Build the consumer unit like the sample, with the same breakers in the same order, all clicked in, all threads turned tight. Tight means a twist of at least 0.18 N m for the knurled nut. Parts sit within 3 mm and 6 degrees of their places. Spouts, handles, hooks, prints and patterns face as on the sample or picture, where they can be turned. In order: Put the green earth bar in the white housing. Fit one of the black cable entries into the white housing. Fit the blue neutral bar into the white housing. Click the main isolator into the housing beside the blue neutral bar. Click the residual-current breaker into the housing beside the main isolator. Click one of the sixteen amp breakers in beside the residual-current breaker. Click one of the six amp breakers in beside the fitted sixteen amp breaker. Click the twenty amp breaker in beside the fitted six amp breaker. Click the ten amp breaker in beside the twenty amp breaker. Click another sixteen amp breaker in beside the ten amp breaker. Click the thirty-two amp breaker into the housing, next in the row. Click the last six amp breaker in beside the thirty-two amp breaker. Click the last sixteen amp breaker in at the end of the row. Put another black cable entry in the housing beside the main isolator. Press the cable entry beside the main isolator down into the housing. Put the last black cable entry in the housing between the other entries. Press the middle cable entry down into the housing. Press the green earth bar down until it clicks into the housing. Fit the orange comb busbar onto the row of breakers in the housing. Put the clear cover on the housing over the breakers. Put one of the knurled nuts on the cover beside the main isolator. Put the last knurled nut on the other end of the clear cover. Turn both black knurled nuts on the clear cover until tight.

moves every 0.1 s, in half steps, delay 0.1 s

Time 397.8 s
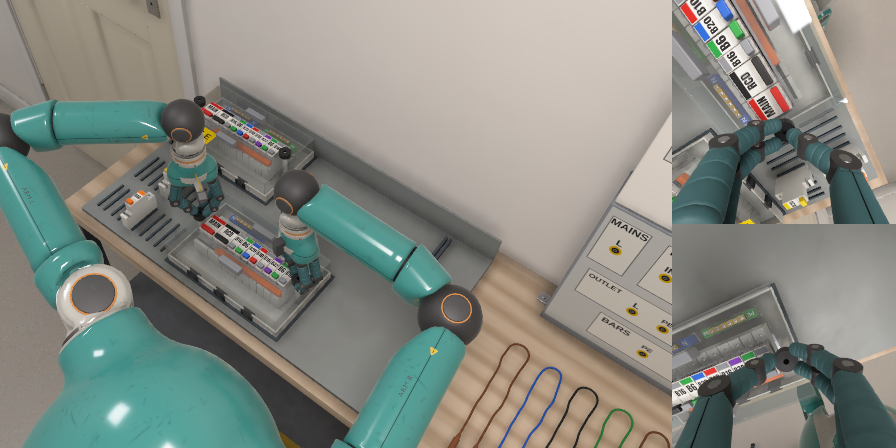C553 R495754406503600497555496417015t500484645i512514647m488518646e550707361 L444752442500600500405500468004t500511646i512489647m488491646e371699432

Rt500510496
Rt500512496i500489496m500490497 Lt500504502
Rt500513495i500487495m500488496
Rt500515494i500486494m500487495
hold
Rt500511496i500490496m500490497 L499514502t500504502
Rt500504499i500497499m500497499 L499506502
Rt500499500i500501500m500501500 L499498502498498499500
Rt500498500i500502500m500502500 L499496502500472500500
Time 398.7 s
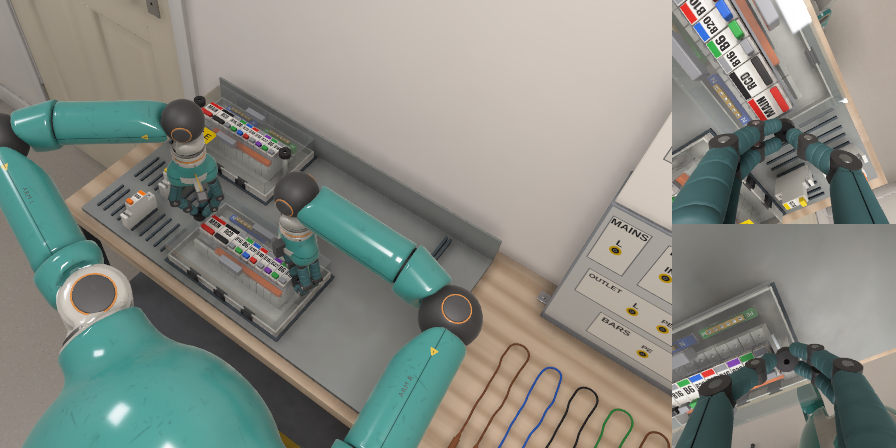C553 R495754406503600497555496417015t500484645i512514647m488518646e550707361 L444752442500600500405500468004t500511646i512489647m488491646e371699432

R502500501t500496500i500503500m500503500 L499496502501442498500t500501501
R502490497503500502500t500495500i500503500m500503500 L500498500500416500500t500498499
R502480494t500495500i500508499m500505500 L500500500500396500500t500497498
R500480496502500504500i500506499m500503500 L500500500500388500500
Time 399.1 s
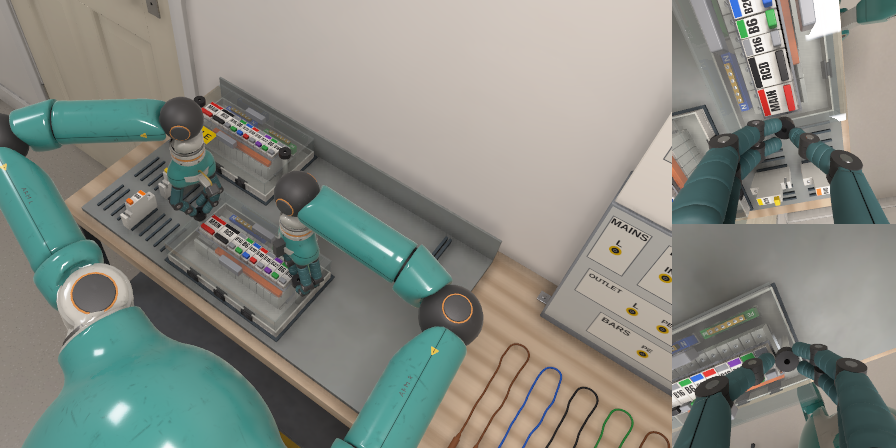C553 R495753405502600499555498417024t500479645i512518647m488523646e551706360 L443751442500600500433500426006t500513647i512489647m488491646e370699432

R501488498t500498500i500503500m500499500 L499500502500386500500
R500494500500500500500 L499502502500384500500
R500498500 L500500500500386500500
L500500500499386502500
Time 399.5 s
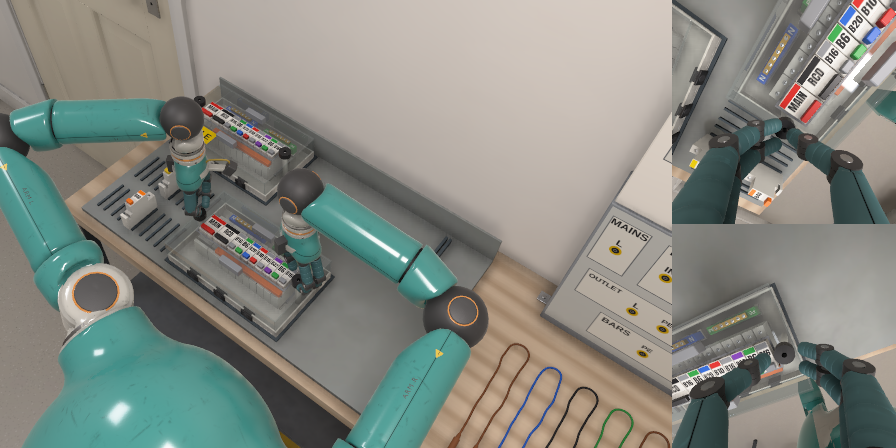C553 R495750405501600499555499417029t500477645i512523647m488523646e552705359 L443751443500600500513500401004t500511646i512489647m488491646e370699431

L500500500499386502500
L498502499500386500500
L498502499500386500500
L500500500500386500500
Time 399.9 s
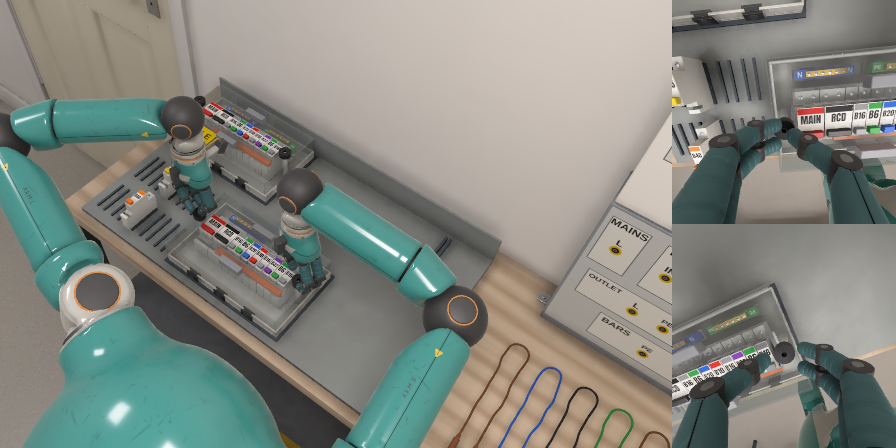C553 R496751405501600499555499416029t500477645i512523647m488523646e552705359 L443751442500600499578500437004t500511646i512489647m488491646e370699432

L500500500500384500500
L501500498500384500500
L501500498499386502500
L500500500499386502500
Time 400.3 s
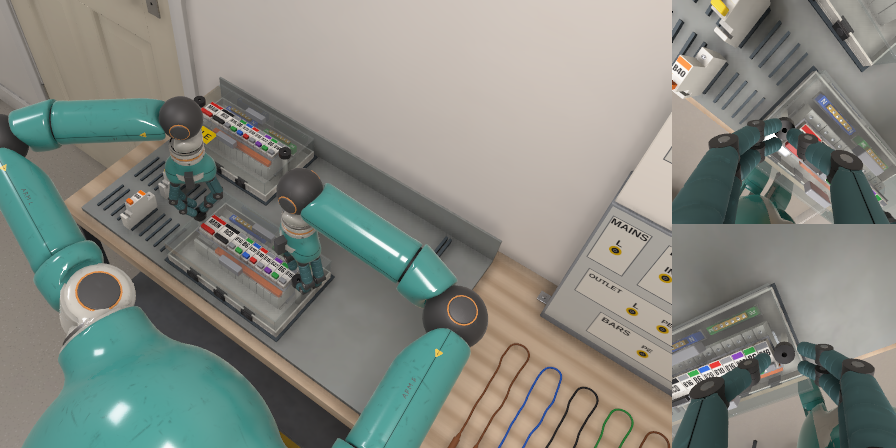C553 R495751405501600499555499416029t500477645i512523647m488522646e552705359 L443751442500600499595500530004t500511646i512489647m488491646e370699431

L500500500500386500500
L500500500500386500500
L500500500500384500500
L502500501500386500500
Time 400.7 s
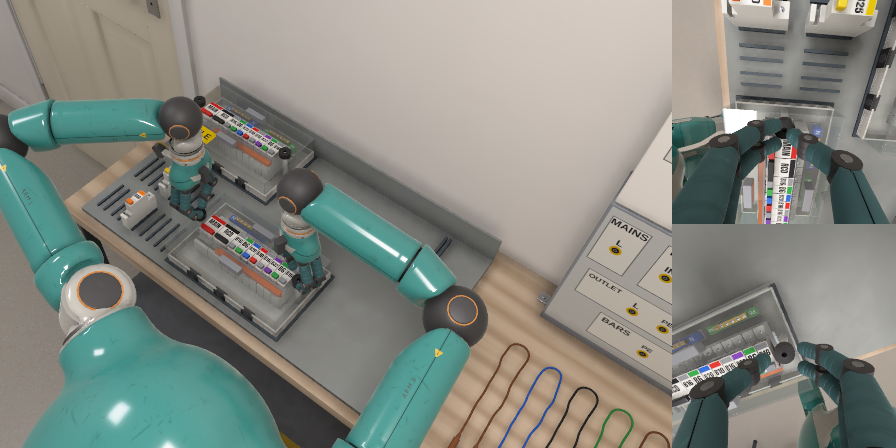C553 R495751405501600499555499416029t500477645i512523647m488522646e552705359 L443751442500600499539500592004t500511646i512489647m488491646e370699431

L500502500499386502500
L501502498499386502500
L503500499500384500500
L502500501500384500500
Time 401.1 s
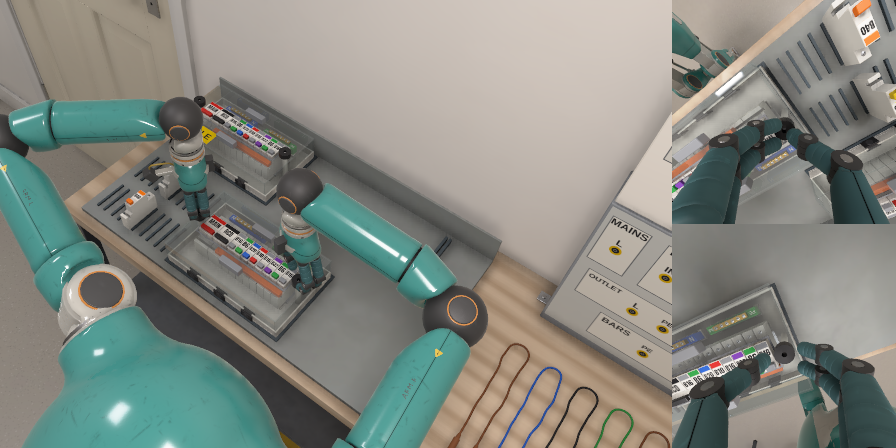C553 R495751405501600499555499416029t500477645i512523647m488522646e552705359 L443751442500600500455500589004t500511646i512489647m488491646e370699431

L500500500500388500500
L500500500500406500500
L500502500500428500500
L500510500500458500500
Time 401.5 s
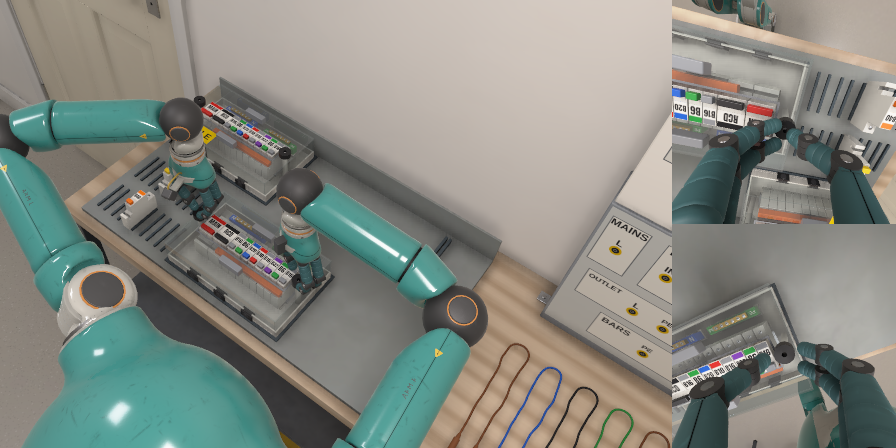C553 R495751405501600499555499416029t500477645i512523647m488522646e552705359 L443751442500600501406500533004t500511646i512489647m488491646e370700431

L500518500500490500500
L500516500498528499500
L500514500497560501500m500499501
L500514500499588502500
